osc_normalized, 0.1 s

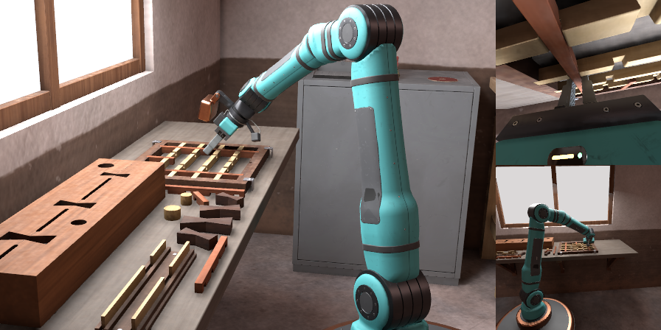R 519 -580 25, 63 -10 -77, 16 99 0, 13. Camera 369 1407 546, 2 -96 -28, -100 -2 1

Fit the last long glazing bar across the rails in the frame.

[0.001, 0.000, 0.002, 0.000, 0.000, 0.000, 1.00]
